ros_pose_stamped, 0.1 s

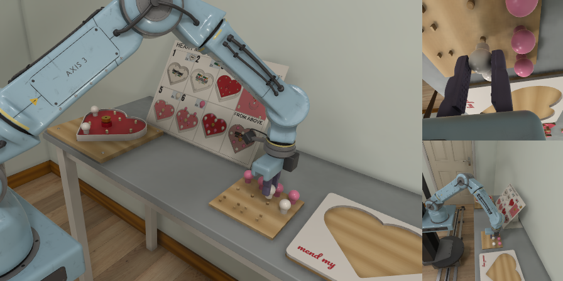R 542 -325 857, -1 -1 -100, 100 -3 -1, 24. Base. Camera -73 -570 1303, 73 50 -47, 60 -80 6
pose: {position: {x: 0.5416, y: -0.3253, z: 0.8573}, orientation: {x: 0.716, y: 0.698, z: -0.005, w: 0.000}}
gripper: {position: 0.0239}
base: {forward: 0.0000, left: 0.0000, turn_left: 0.000}

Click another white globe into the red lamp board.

pose: {position: {x: 0.5415, y: -0.3028, z: 0.8933}, orientation: {x: 0.716, y: 0.698, z: -0.005, w: 0.000}}
gripper: {position: 0.0000}
